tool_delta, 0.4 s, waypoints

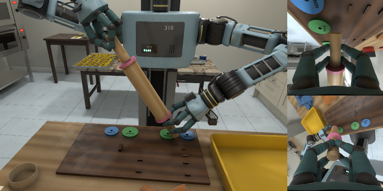R -83 107 545, 54 84 -4, -74 50 45, 0, tips 20 -7 129, 19 7 130, -19 6 129, -19 -8 130. L 89 364 530, -75 65 6, -8 0 -100, 20, tips 19 19 131, 19 -18 131, -19 -17 131, -19 19 131. Base. Camera 457, 0 44 90, 100 -1 0

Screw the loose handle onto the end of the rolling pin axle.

R499500500500500500523t498486503i500512501m500512502r500487501 L500500499500500500486t500474489i500541472m500542469r500456464 B500500500
